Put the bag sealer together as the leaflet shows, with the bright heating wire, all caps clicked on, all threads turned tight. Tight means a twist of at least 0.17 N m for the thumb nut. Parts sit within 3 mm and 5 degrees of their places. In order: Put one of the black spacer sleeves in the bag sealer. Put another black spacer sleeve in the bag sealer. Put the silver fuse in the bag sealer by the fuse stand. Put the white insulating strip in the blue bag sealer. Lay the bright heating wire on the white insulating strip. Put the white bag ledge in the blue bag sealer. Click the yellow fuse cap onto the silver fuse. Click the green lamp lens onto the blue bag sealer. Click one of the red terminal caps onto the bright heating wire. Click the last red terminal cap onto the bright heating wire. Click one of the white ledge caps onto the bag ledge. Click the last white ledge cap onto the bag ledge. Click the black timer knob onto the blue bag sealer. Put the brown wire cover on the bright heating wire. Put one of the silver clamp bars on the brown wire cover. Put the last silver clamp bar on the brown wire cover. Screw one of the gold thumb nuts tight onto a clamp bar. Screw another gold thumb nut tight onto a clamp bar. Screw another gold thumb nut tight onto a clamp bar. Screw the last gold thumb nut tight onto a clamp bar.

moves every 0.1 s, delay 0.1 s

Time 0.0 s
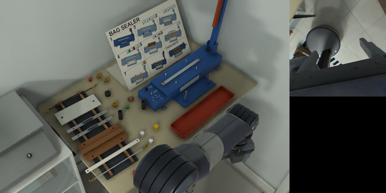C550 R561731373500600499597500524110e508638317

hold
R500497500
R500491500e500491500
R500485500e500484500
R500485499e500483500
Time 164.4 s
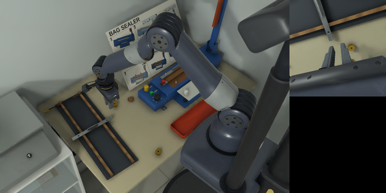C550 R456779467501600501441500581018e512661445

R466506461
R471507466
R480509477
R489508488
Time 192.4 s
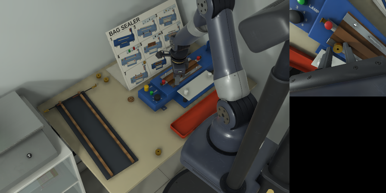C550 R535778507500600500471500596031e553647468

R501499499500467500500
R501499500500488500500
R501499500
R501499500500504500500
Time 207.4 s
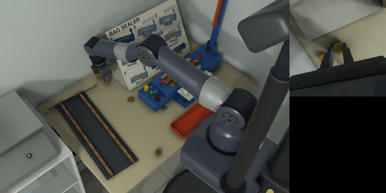C550 R451795525513599509555500417023e505702473

hold
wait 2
R503490492
R506481483501499500500
R510478471501496500500
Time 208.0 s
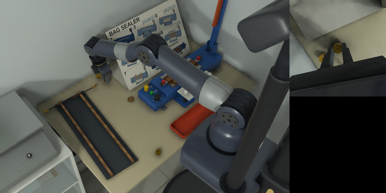C550 R452792523513599509556500417022e506694471

R515480462500493500500
R522479464499488500500
R529477470499485500500
R535475480499484500500
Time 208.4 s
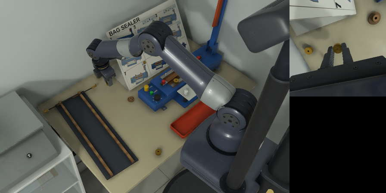C550 R459783509511599511567501426022e511673463

R539475489500483499500
R542480499500483499500
R544485504499483500500
R546489509499482500500
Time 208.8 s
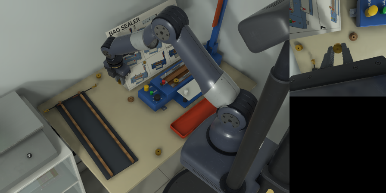C550 R476774505509599514584500445022e523657459

R546493512500483499500
R545497514500483499500
R544499515500483500500
R544500516500483500500
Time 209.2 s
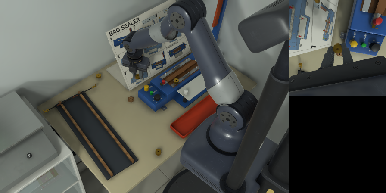C550 R495771510505599514595500469022e535650462

R545500517500484500500
R546501517500487500500
R544502516501490499500
R535504512
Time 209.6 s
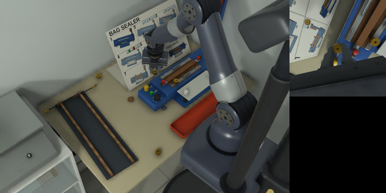C550 R515772517501599515600500491022e546647465

R523505508500498500500
R511504504
hold
hold
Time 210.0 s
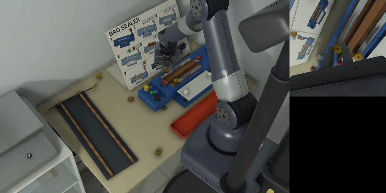C550 R524774520501599515600500494022e548648468

hold
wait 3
R500500499
hold
hold
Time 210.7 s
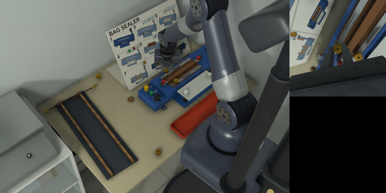C550 R523774520501599515600499494022e548648468

hold
R501501500
R501504500
R501506500
R500506499
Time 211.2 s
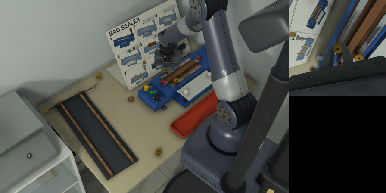C550 R524776520501599515600499494022e548649469

R500506499
R500506500500500500514
hold
hold
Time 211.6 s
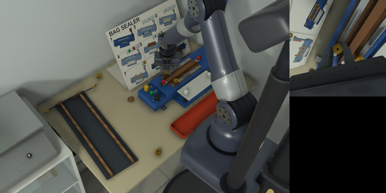C550 R523778520502599515600499494036e547650470

hold
R501500499499500500500
R501500499492501500500
R501500500486497500495
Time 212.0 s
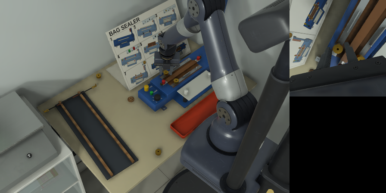C550 R523779520502599510600499494036e547651471

R501500500489476500500
R501500499495454500500
R500499499499444500500
R500499499500443500500
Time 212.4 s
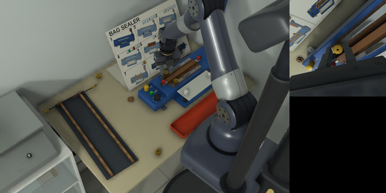C550 R523779520501600500588500548031e547653474

R501499499501443500500
R501500500501443500500
R501500500500443500500
R500499500500442500500
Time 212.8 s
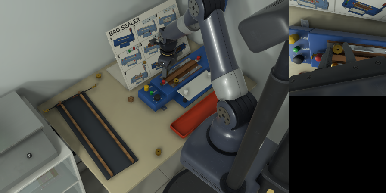C550 R524779520501600500520500598031e547653474

R500499499500443500500
R501499499500442499500
R501500500500443499500
R500500500500443500500
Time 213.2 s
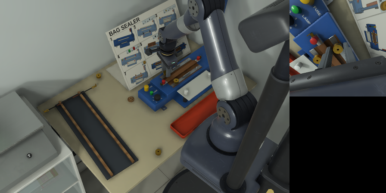C550 R524779520501600500438501579031e547653474

R500500499500443500500
R501499499500443500500
R501499500500444500500
R501499500500447500486
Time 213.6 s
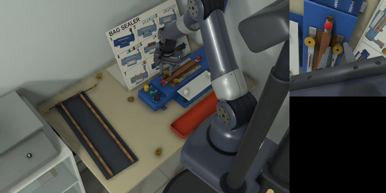C550 R524779520501600500400501505031e547653474

R501500500500467500500
R501500499500488500500
hold
hold
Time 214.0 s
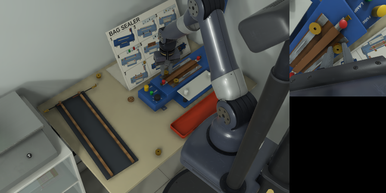C550 R524779520501600500403501475024e547653474

hold
R501500499500525500500
R501500499500550501500
R501500499500558501500
R500500499500558500500
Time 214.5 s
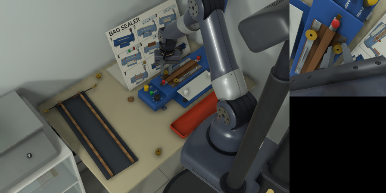C550 R524779520501600500403500522024e547653474

R500499499500559500500
R500499499500559500500
R500499500500559500500
R501499500500558501500
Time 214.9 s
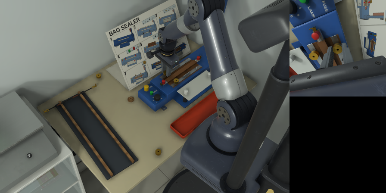C550 R524779520501600500456500590024e547653474

R500499500500559501500
R500499500500559500500
R500499500500559500500
R500499500500559500500
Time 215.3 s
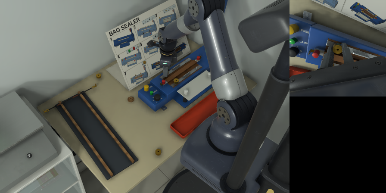C550 R524779520501600500542500591024e547653474

R500499500501560500500
R500499500501559500500
R501499500501559501500
R501499500501558501500
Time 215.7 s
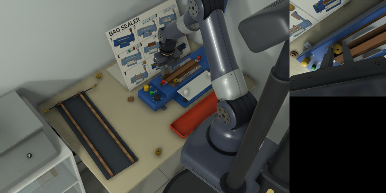C550 R524779520501600500597499524024e547653474

R501499500500559500500
R500499500500559500500
R500499500500559500500
R500499500500558500500
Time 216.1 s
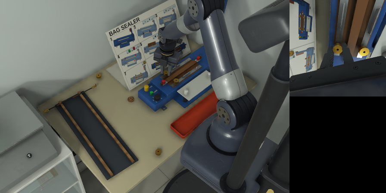C550 R524779520501600500580499440024e547653474

R501499500501559500500
R501499500501559500500
R501499500500560501500
R501499500500560501500
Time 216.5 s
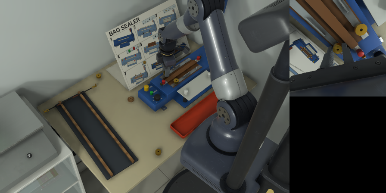C550 R524779520501600500504500400024e547653474

R501499500501559500500
R501499500500555500500
R500499500500535500500
hold
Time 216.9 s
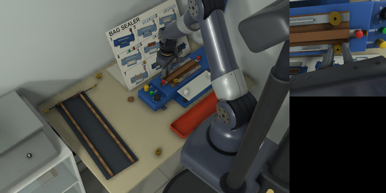C550 R524779520500600500430500429024e547653474

hold
hold
R501499500501500500510
R501499500501500500507
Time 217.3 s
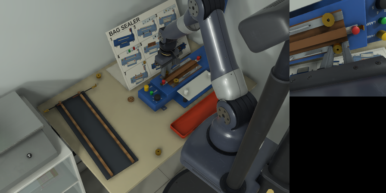C550 R524779520501600500426501432024e547653474

hold
hold
R500499499500487500500
R500499499500465500500
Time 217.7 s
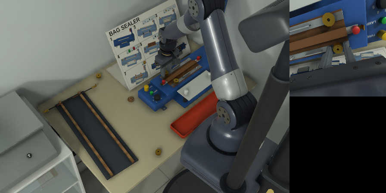C550 R524779520501600501432501427031e547653474

R500499499500449500500
R501499499500444500500
R501499500500442499500
R501499500500444499500
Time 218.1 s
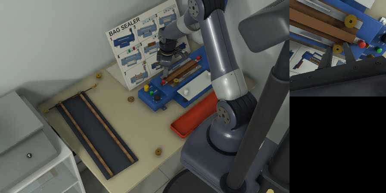C550 R524778520501600501505501400031e547653474

R500500499500443500500
R501500499499443500500
R501499500500443500500
R500499500500443500500
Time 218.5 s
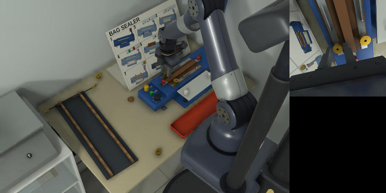C550 R524778520501600500579500438031e547653474

R500499499500442500500
R501500499500443500500
R501500500500444500500
R501499500500443500500
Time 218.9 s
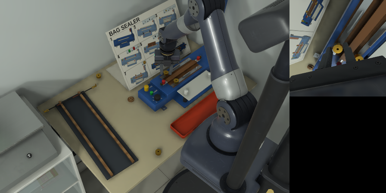C550 R524778520500600500598499520031e547653474

R500499500500443499500
R500499499500443499500
R501500499500444500500
R501500499500444500500
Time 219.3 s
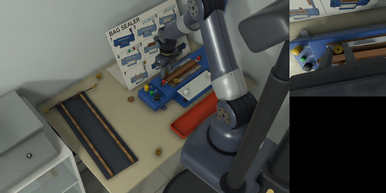C550 R523778520501600500549499587031e547653474

R501499500500443500500
R500499500500444500500
R500499500500443500500
R501500499500443500500
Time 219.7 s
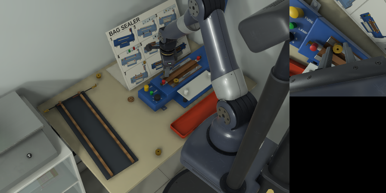C550 R523778520501600500466500594031e547653474

R501500499500456500487
R501499500500479500500
R500499500
hold
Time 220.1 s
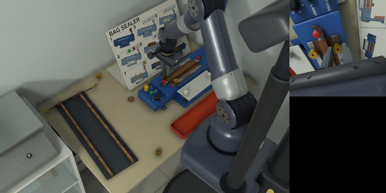C550 R524778520501600500432500573024e547653474

R501499500500513500500
R501499500500536500494
R501499500500552500500
R501499499500557500500
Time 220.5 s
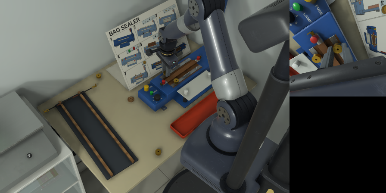C550 R524778520501600500472500596023e547653474

R500499499500556500500
R500499499500557500500
R500499500500557500500
R501499500500557500500
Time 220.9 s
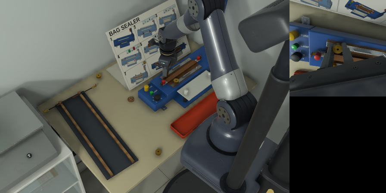C550 R523778520501600500554499584023e547653474

R501499499500557500500
R501499499500557500500
R501499499500557500500
R501499499500557500500
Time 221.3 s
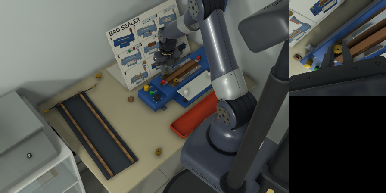C550 R524778520501600500599499514022e547653474

R501499499501557500500
R501499499501557500500
R500499499500557500500
R500499499500557501500
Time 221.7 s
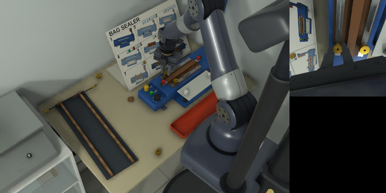C550 R524778520501600500576499435022e547653474

R500499499500557501500
R500499499500557500500
R500499499500557500500
R500499500501557500500
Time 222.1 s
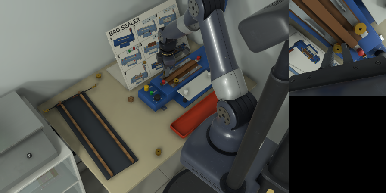C550 R524778520501600500501500400022e547653474

R500499500501557500500
R500499500501557501500
R500499500501544501500
R500499500500522500500
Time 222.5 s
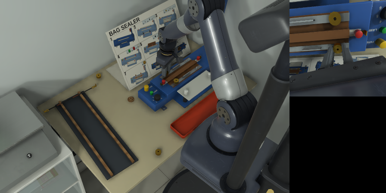C550 R524779520501600500430501429022e547653474

hold
hold
R500499500501500500510
R500499500501500500509
